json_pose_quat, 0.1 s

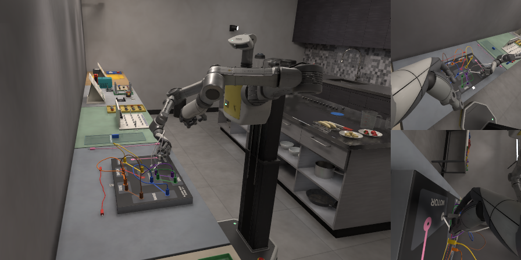R 529 -42 70, 51 62 -60, -71 69 10, 0, tips 18 39 122, 19 63 123, 7 49 67, -11 47 59. L 465 371 403, -42 -54 -73, -90 29 31, 14, tips 16 -29 122, 18 -72 124, 7 -47 80, -11 -43 71. Base. Camera 841 1479 759, -31 -90 -32, -95 31 4
{"right": {"position": [0.529, -0.042, 0.070], "rotation": [0.393, -0.327, 0.832, 0.217], "gripper": 0.000, "thumb": [0.018, 0.039, 0.122], "index": [0.019, 0.063, 0.123], "middle": [0.007, 0.049, 0.067], "ring": [-0.011, 0.047, 0.059]}, "left": {"position": [0.465, 0.371, 0.403], "rotation": [0.360, 0.589, -0.719, 0.079], "gripper": 0.014, "thumb": [0.016, -0.029, 0.122], "index": [0.018, -0.072, 0.124], "middle": [0.007, -0.047, 0.080], "ring": [-0.011, -0.043, 0.071]}, "base": [0.000, 0.000, 0.000]}

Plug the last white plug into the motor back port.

{"right": {"position": [0.529, -0.041, 0.066], "rotation": [0.392, -0.328, 0.832, 0.215], "thumb": [0.019, 0.055, 0.116], "index": [0.021, 0.046, 0.115], "ring": [-0.011, 0.047, 0.060]}, "left": {"position": [0.465, 0.372, 0.402], "index": [0.017, -0.072, 0.124]}}
